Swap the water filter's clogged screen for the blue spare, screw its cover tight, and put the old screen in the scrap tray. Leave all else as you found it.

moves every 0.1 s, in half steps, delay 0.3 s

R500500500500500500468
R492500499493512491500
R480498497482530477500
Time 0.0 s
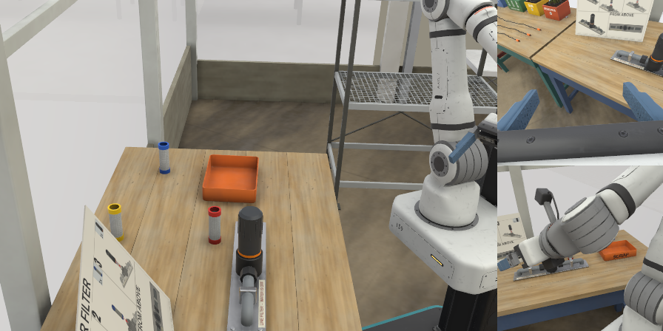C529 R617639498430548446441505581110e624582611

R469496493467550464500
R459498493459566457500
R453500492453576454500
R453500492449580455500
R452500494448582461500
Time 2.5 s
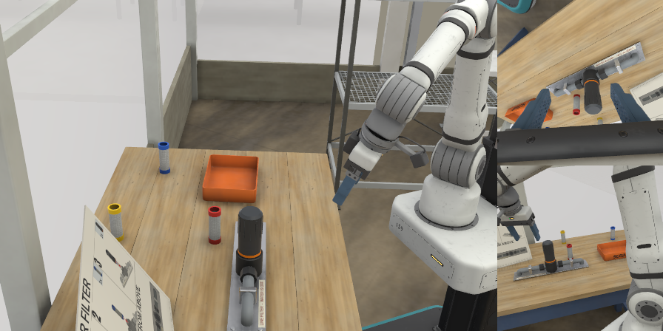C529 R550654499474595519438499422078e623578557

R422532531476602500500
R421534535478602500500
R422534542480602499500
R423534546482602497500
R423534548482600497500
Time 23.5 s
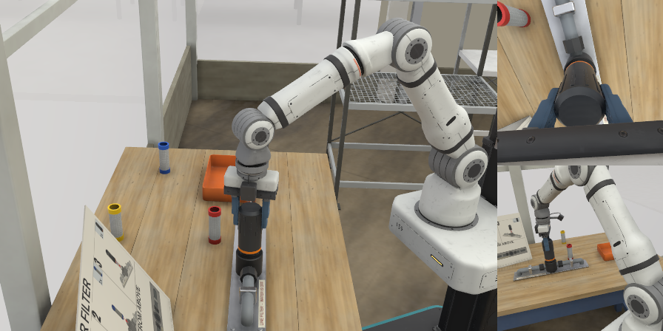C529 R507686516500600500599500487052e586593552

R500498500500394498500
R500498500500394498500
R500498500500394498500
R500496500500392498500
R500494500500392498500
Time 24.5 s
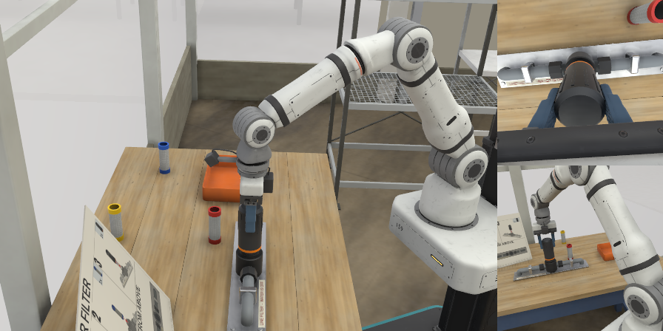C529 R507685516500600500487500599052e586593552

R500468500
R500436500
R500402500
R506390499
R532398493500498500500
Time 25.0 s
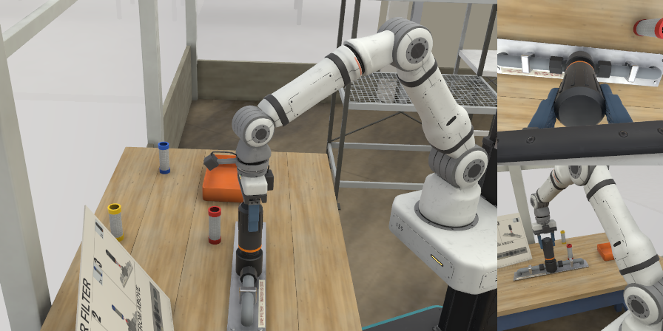C529 R507681516500600500483500599052e588592552

R565424485500496500500
R597464478500494500500
R610502476500494498500
R601546478500494498500
R580580483
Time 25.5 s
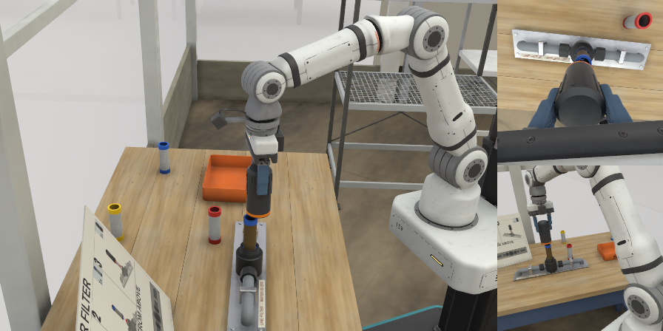C529 R516658514499600500482500598052e601584556

R546606490500498500500
R519618497
R504624501
R500618500
R500598500
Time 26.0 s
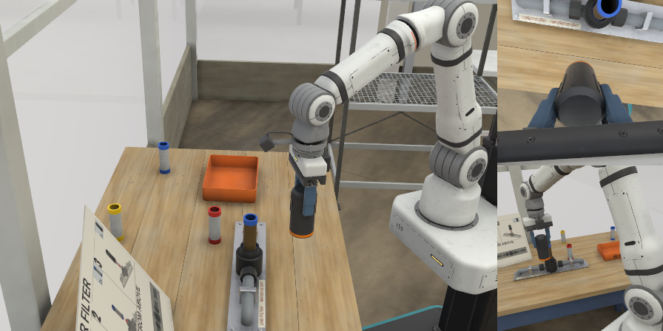C529 R536676509500600500478500598052e607582555

R502574500
R502552502
R500534502
R500518500
hold
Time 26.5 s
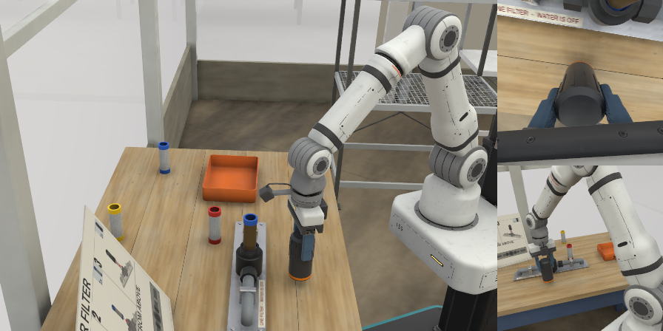C529 R536702509500600500478500598052e598587549

hold
hold
R500500500500500500500
hold
hold
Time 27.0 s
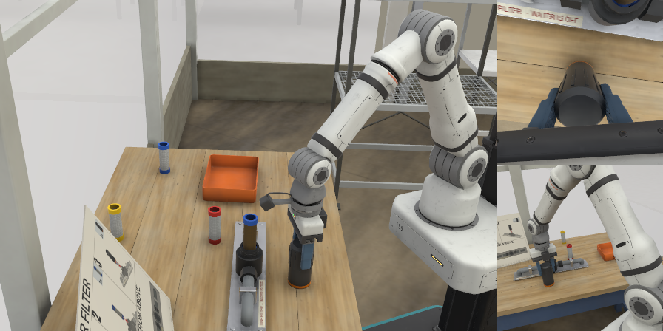C529 R536705510499600500478500598052e597588549

hold
hold
hold
hold
hold
R500500500500500500520
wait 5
R500492500
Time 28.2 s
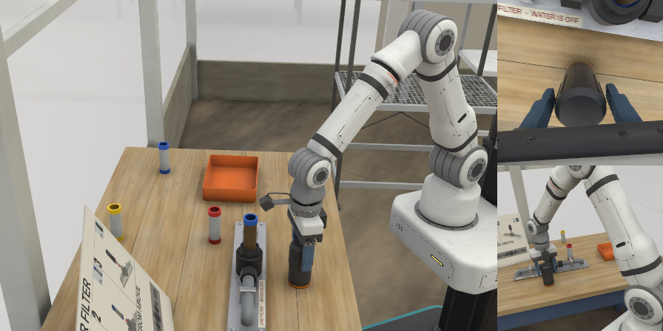C529 R536705510499600500478500598072e597588549

R500464500
R496430499499500506500
R483398503495504519500
R466392507492512533500
R443422515493522554500
R426462520493528566500
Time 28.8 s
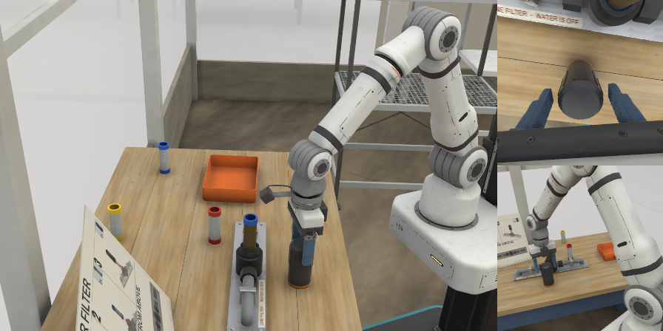C529 R535695509496600500478500598072e604584553

R428484516494524562500
R441488512497520552500
R449492512501518545500
R452500510500514538490
R454516508500510526500
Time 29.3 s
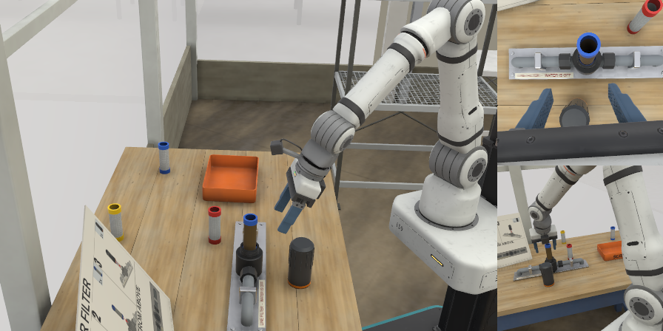C529 R519680514451587499498500600072e613580558

R459528505500504514500
R473522502501502506500
R489508502
hold
hold
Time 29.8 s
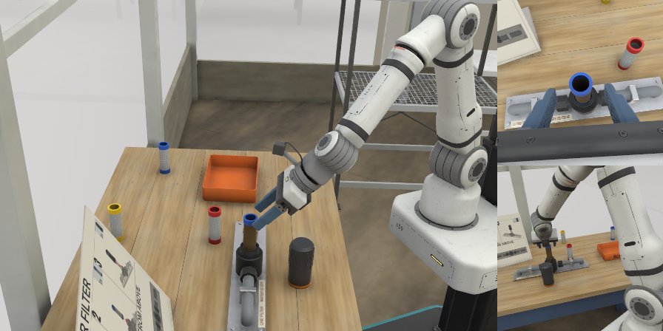C529 R508683516432573505508500600062e607582554

hold
hold
R488512502500500500485
R473524504
R469528503
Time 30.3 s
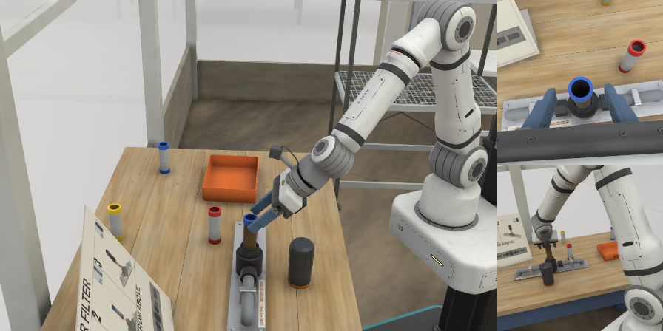C529 R507683516431572506508500600062e607582554

R475522502500500500460
R488510502500500500460
R496504501500500500462
hold
hold
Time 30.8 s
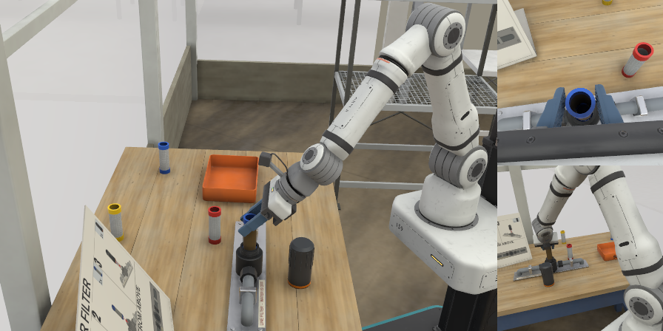C529 R501689517431572506508500600032e601585551

R500500500
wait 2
R500470500
R499442506
R498438538500506500500
R494458574500514500500
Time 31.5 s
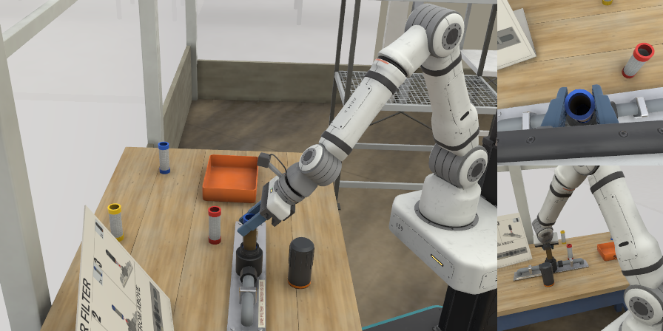C529 R501687517431572506508500600031e602585552

R488480606500520500500
R489494626500524500500
R490502634500524500500
R490504634500524500500
R490504634502526500500
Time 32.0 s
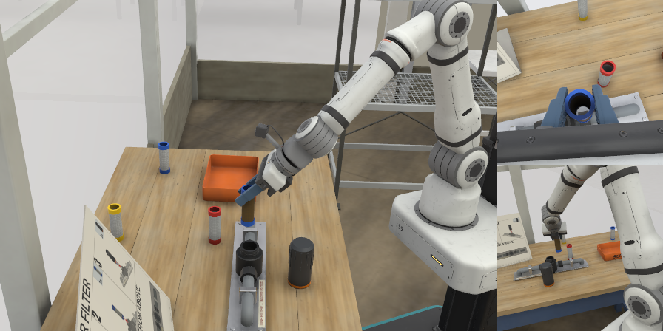C529 R500678537432572514520500598031e608581561

R492504634502526500500
R490504634502526500500
R490504634500526500500
R490504634500526500500
R490506632502524500500
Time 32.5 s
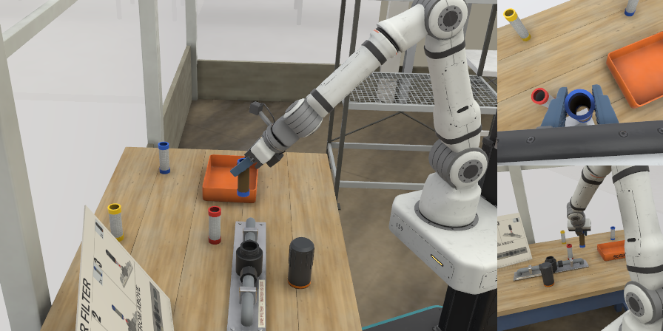C529 R497679572437572528541500591031e607580569

R491518624502522500500
R492536606500520500500
R495548568500514500500
R499550530
R501532506
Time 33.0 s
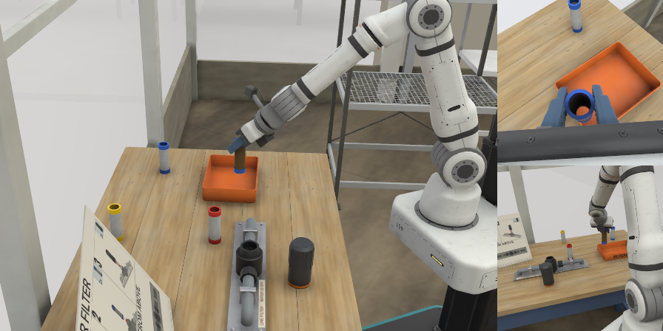C529 R495683605444573540559500581031e600582577

R500512500
hold
hold
R500522498
R500546500
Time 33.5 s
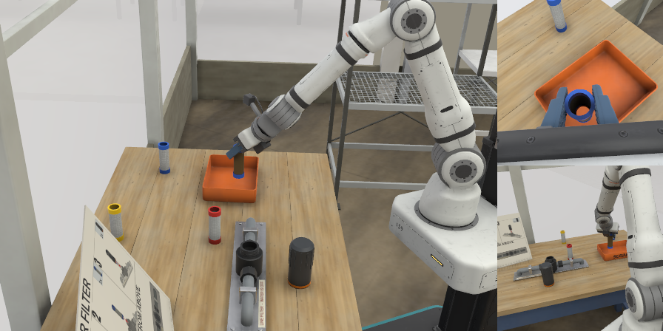C529 R495690609445572542561500579031e595585579

R500556500
R500550500
R502538498
R500528500
R500514500
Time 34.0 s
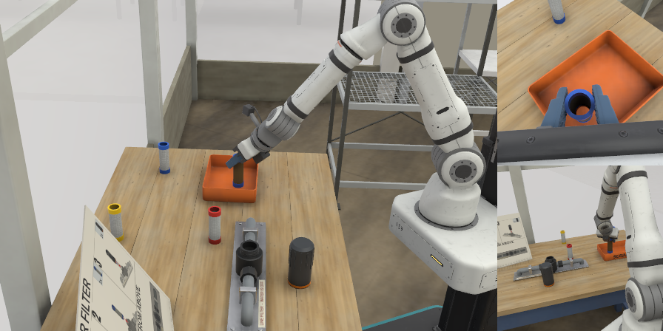C529 R495700609445572542561500579031e589588579

hold
hold
R500504500500500498525
hold
hold
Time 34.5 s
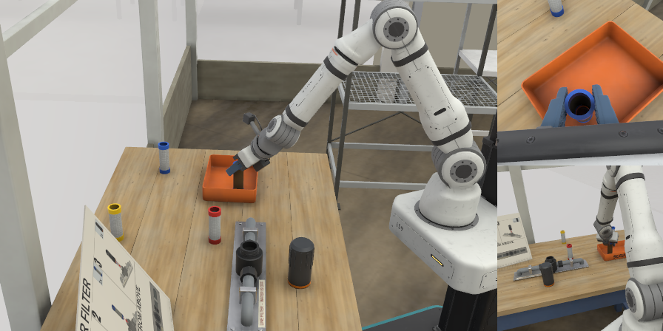C529 R495703609445572542561500579031e586590579

hold
hold
hold
R502492500
R505464497
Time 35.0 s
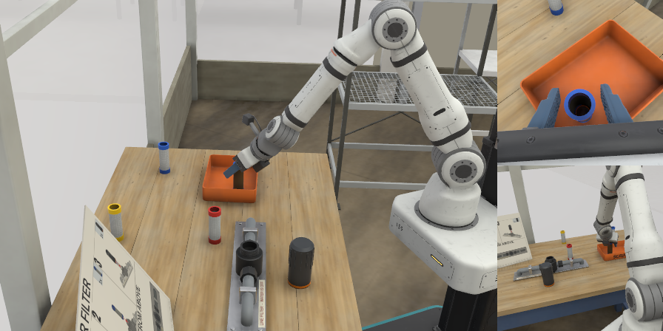C529 R495704609445572542561500579056e586590579

R505432495
R479410505502500502500
R446412521502502502504
R408446539502502502500
R384480551502500502500
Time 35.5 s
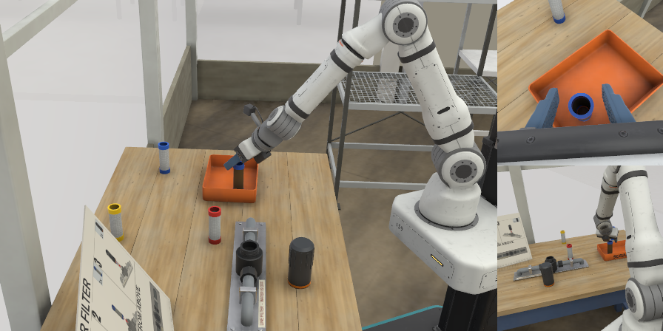C529 R494692608445572543561500579056e593586579

R372500560504500503500
R370502561503500505500
R374508560503502505500
R385518556503500505500
R418536541
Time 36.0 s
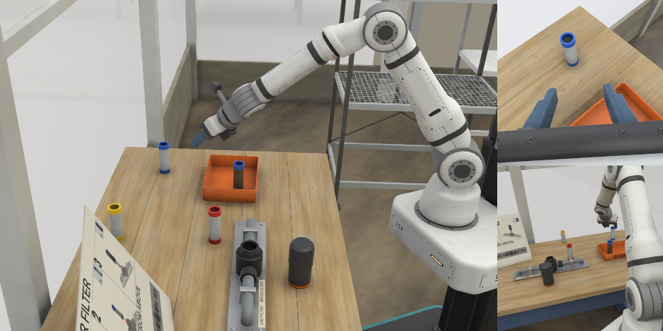C529 R466685621444570544562500578060e578596584

R455544525
R484532510502500502500
R495514503
hold
hold
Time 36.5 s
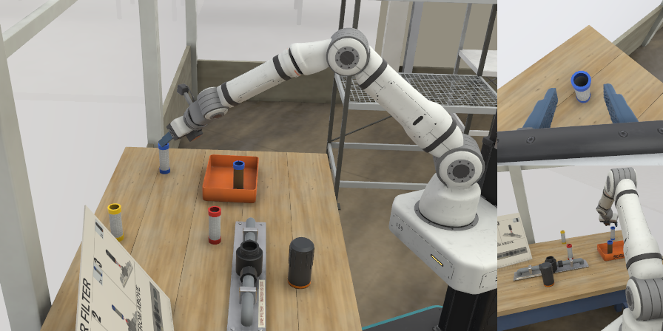C529 R448692630443569545562500578060e563611589

R479524517500500500487
R460548534
R455560541
R462546534500500502460
R479522519500500502460
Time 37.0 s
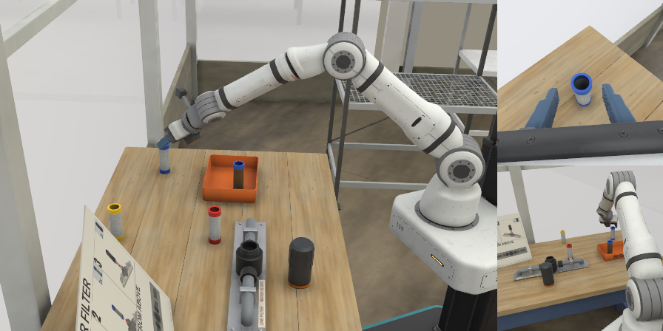C529 R444697633443568546562500578048e559616591

R491510507500500500462
R500500500
hold
hold
R500468500
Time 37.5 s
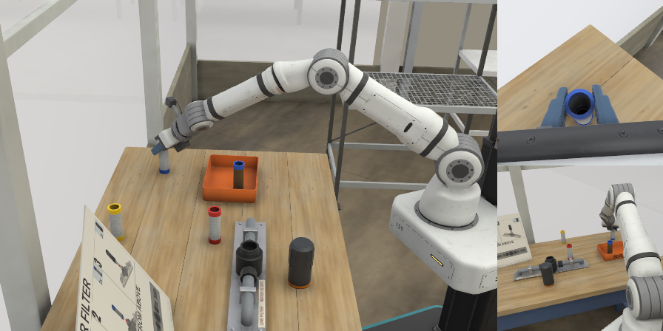C529 R438704638443568546562500578031e554624594

R502434498
R511400486500498502500
R524394467500496500500
R542412440500494500500
R563440415500490500500
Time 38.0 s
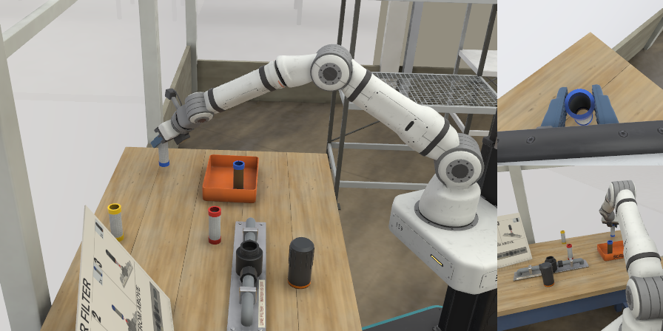C529 R439692637442568545562500579031e558618593

R574468399500490500500
R579480394500488498500
R579488394500488498500
R579488394498488498500
R577488391498488500500
